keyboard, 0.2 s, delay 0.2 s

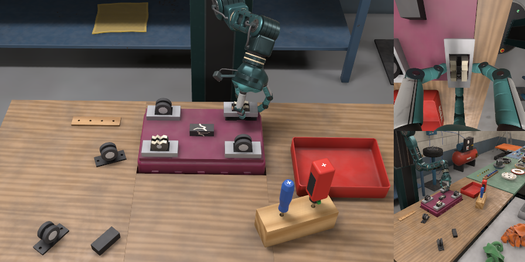R 141 1010 1079, 0 100 0, 52 0 86, 50, tips 0 -33 152, 29 17 152, -29 17 152. Base. Camera 1096, -1 72 70, 100 1 0

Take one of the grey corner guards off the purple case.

> r1 x15
